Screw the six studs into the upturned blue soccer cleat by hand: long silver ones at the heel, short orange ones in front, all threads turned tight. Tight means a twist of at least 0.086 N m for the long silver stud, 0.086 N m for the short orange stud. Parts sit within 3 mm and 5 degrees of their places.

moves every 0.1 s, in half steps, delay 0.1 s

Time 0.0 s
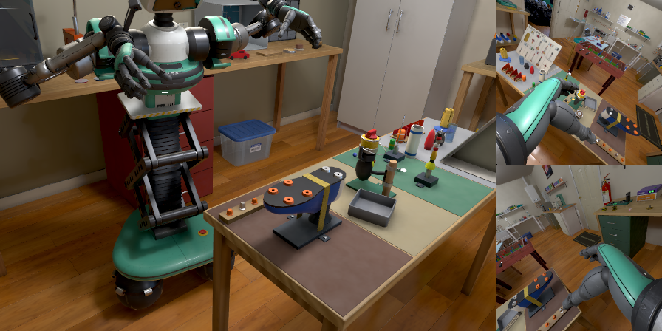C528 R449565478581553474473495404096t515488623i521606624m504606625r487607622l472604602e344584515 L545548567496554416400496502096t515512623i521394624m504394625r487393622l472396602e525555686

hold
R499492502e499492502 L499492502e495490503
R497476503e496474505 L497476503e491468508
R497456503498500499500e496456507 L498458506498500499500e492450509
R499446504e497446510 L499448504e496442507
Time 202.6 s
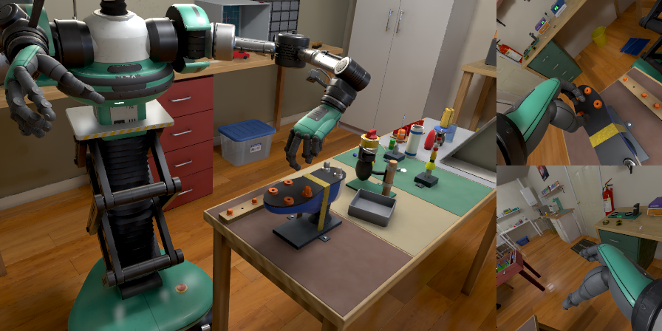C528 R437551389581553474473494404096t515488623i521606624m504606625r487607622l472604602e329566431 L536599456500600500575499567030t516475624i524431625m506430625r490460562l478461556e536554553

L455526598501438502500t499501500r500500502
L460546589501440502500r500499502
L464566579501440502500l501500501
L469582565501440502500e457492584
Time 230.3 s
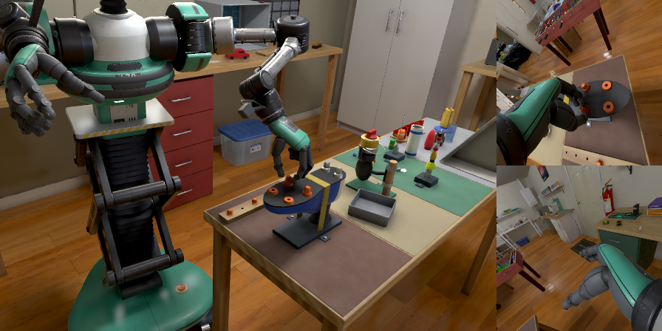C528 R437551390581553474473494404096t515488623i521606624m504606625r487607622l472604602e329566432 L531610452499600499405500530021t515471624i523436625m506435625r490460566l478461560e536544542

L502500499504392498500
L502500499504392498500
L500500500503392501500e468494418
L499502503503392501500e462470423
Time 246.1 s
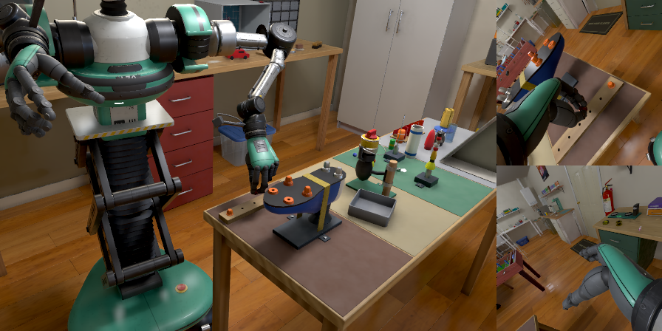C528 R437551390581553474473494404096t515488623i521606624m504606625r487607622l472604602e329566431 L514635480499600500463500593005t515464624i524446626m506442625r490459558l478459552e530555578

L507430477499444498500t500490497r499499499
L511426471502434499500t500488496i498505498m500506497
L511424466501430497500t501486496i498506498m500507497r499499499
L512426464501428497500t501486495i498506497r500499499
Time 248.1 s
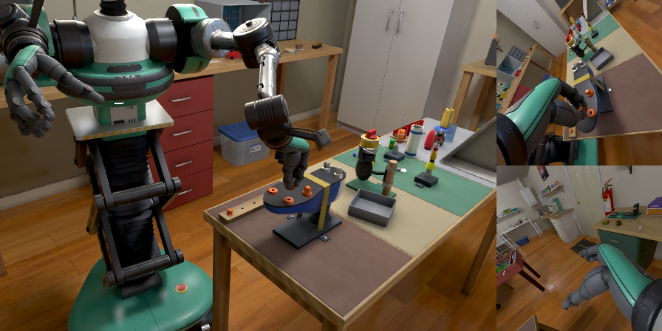C528 R437551389581553474473494404096t515488623i521606624m504606625r487607622l472604602e329566431 L530604432501600507446507416005t515464624i524446626m505442625r490457556l478458550e508543490

hold
L500500500500500500500
Lt500492497
Lt500493498m500504498l500500501
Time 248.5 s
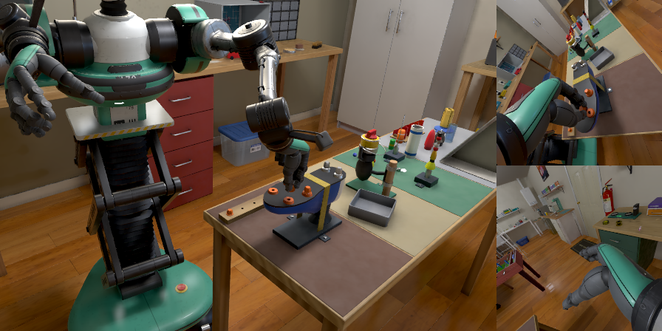C528 R437551390581553474473494404096t515488623i521606624m504606625r487607622l472604602e329566431 L530604432501600507446506416006t515465625i524446626m507442626r490457556l478458550e508543490

L501500502t500494498i499502499r500501501
Lt501493498l501501502
Lt501492498m499505498
L498504501i499503499l501500500
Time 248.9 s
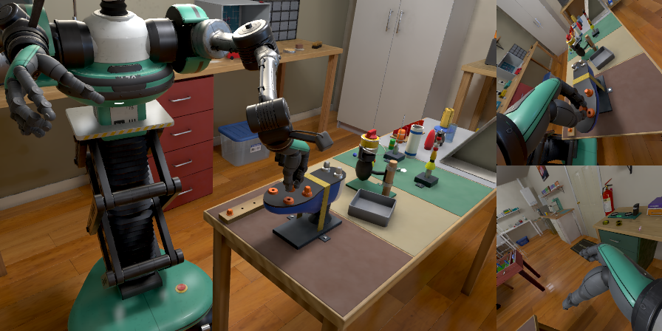C528 R437551390581553474473494404096t515488623i521606624m504606625r487607622l472604602e329566431 L530604432501600507446506416006t515465624i524446626m507442626r490458557l478459552e508543490

L497508503t501490497i499504499m500506498
L497510503i499505498m500507497r500499499l500499499
L499510503
L500512500t501491497
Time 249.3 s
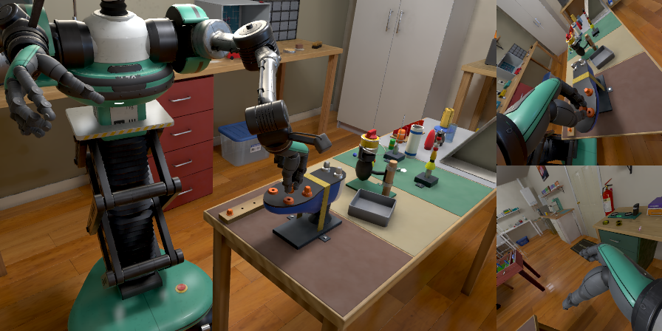C528 R437551389581553474473494404096t515488623i521606624m504606625r487607622l472604602e329566431 L530605433501600507446506416005t515464624i524446626m506442626r490458557l479458552e508543490

L500512500
L500510500
L500510500
L501510502t501489497i499504499
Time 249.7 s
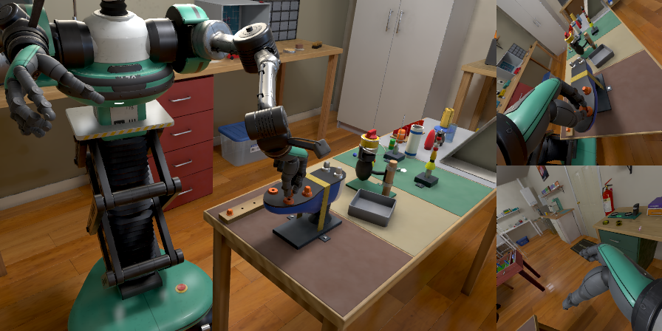C528 R437551389581553474473494404096t515488623i521606624m504606625r487607622l472604602e329566431 L530608433501600507446506416005t515465624i524446625m506442626r490457556l478458551e508545490

L501508502
L500506500
L500500500t501488496i499505498m500507497
hold
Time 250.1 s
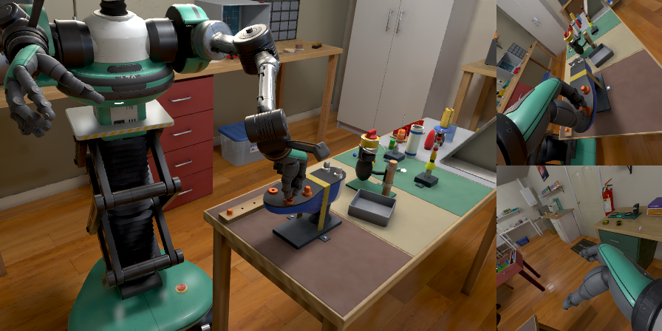C528 R436551390581553474473494404096t515488623i521606624m504606625r487607622l472604602e329566431 L530609433501600507446506416005t515464624i524446626m506442625r490457556l478458551e508546490

hold
hold
hold
L500500500
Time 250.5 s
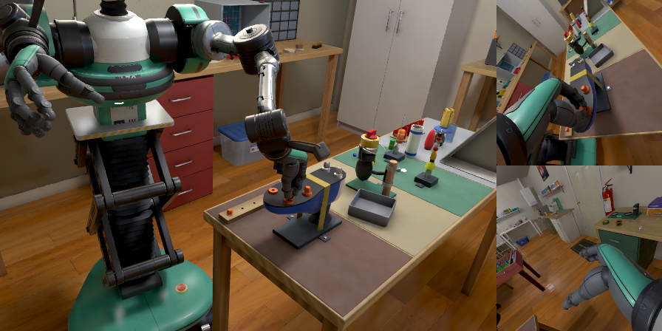C528 R437551390581553474473494404096t515488623i521606624m504606625r487607622l472604602e329566431 L530609433501600507446506416005t515464624i524446625m506442626r490457556l478458551e508546490

Lt501490497i499504499
L500502500
hold
L500504500
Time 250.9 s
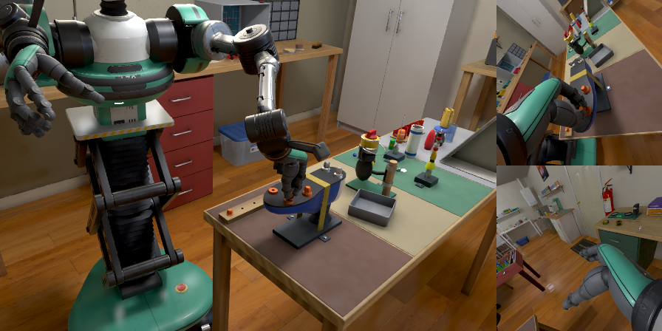C528 R437551390581553474473494404096t515488623i521606624m504606625r487607622l472604602e329566431 L530609433501600507446506416005t515464624i524446626m506442626r490457556l478458551e508546490

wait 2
L500500500t501489497
L500498500
L499498498t501490497
Lt501493498i499502499m500505498
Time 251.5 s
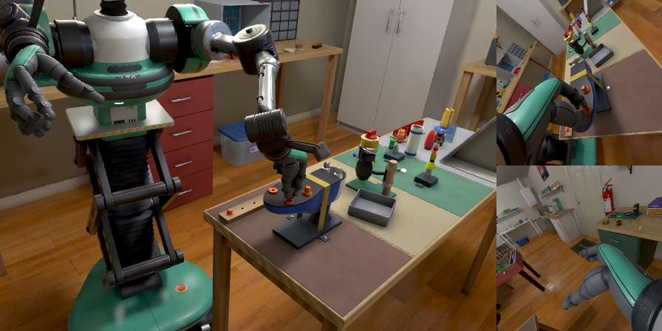C528 R437551389581553474473494404096t515488623i521606624m504606625r487607622l472604602e329566431 L530609433501600507446506416005t515464625i524446626m506442626r490457556l478458551e508546490

Lt501494498r500501501l500501501
Lm500504498r500501502l500501502
hold
Lt500493498
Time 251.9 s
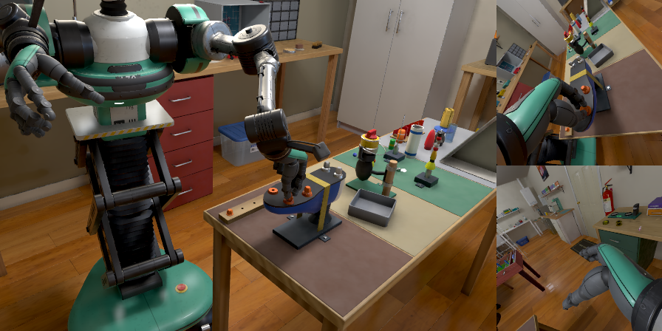C528 R437551389581553474473494404096t515488623i521606624m504606625r487607622l472604602e329566431 L530609432501600507446506416005t515464624i524446625m507443626r490458557l478459552e508546489

Lt500492497i499503499m499505497
L500502500t500491497r499500499l501500499
hold
L498504501t501489497i499504499m500506498r500499498
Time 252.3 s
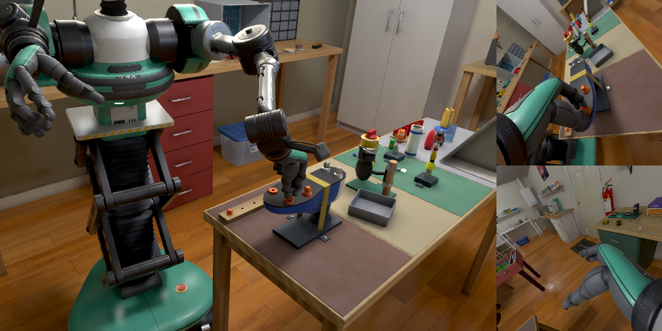C528 R437551389581553474473494404096t515488623i521606624m504606625r487607622l472604602e329566431 L530609432501600507446507416004t515464624i524446625m506443625r490458558l479459552e508546489

L498506501m500507498l500499499
L500500500t501488496i499505498m500507497
Lt501487496m500508497
L500500500
hold
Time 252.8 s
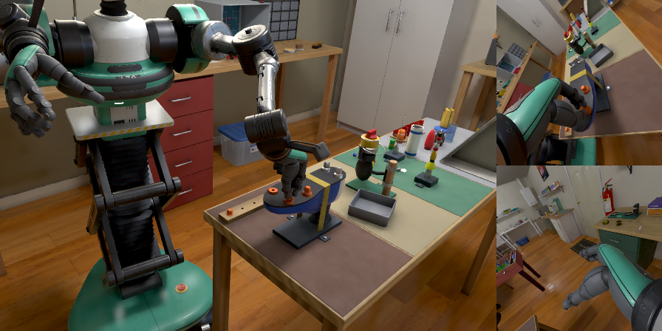C528 R437551390581553474473494404096t515488623i521606624m504606625r487607622l472604602e329566431 L530609432501600507446507416004t515463624i524447625m507443625r490457556l478458551e508546489

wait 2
L500502500t501491497i499503499m499506497l500500499
L500504500t501492497
hold
Ll500500501
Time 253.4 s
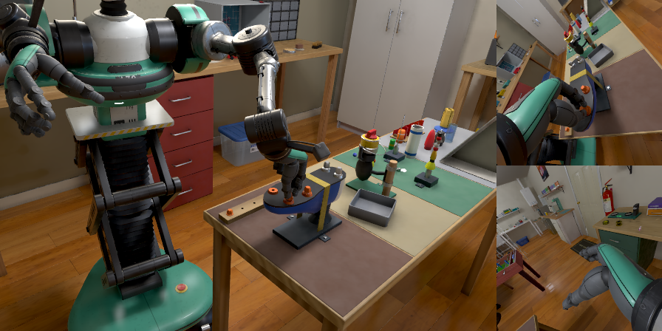C528 R437551390581553474473494404096t515488623i521606624m504606625r487607622l472604602e329566431 L530609432501600507446507416004t515464624i524446625m506443625r490457556l478458551e508546489

Lt501489497i499504499m500507497
Lt501485495i498506498m500509496
L500500500t501484495l501500500
hold
Lt501485495
hold
L500500500
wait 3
Lt501486495
L501502502496500500500t500493498i499503499m499505498
